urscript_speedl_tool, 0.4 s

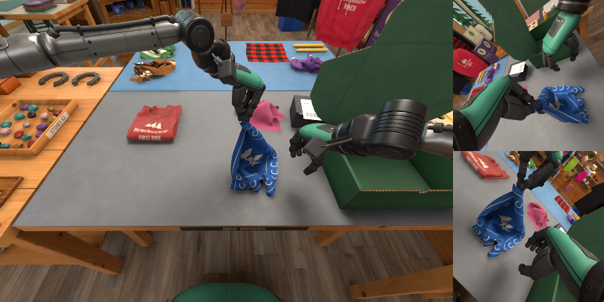R 184 371 281, 0 100 0, -27 0 96, 40, tips 15 19 125, 21 74 125, 4 74 125, -13 75 122, -28 76 109. L 48 305 376, 0 100 0, -92 0 -38, 0, tips 14 -36 126, 25 -47 125, 3 -49 126, -13 -47 122, -27 -49 109. Base. Head 0 43. Camera 497, 0 76 65, 100 0 0

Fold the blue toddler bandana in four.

speedl(in_tool([0.000, 0.000, 0.000, 0.00, 0.00, 0.00]), a=5) # right
rq_move(149) # right
set_thumb([0.000, 0.000, 0.000]) # right
set_index([0.000, 0.000, 0.000]) # right
set_middle([0.000, 0.000, 0.000]) # right
set_ring([0.000, 0.000, 0.000]) # right
set_little([0.000, 0.000, 0.000]) # right
speedl(in_tool([-0.007, 0.031, -0.108, 0.01, 0.00, -0.15]), a=5) # left
rq_move(255) # left
set_thumb([0.000, 0.000, 0.000]) # left
set_index([0.000, 0.000, 0.000]) # left
set_middle([0.000, 0.000, 0.000]) # left
set_ring([0.000, 0.000, 0.000]) # left
set_little([0.000, 0.000, 0.000]) # left
set_base([0.000, 0.000, 0.000])
set_head([0.00, 0.00])
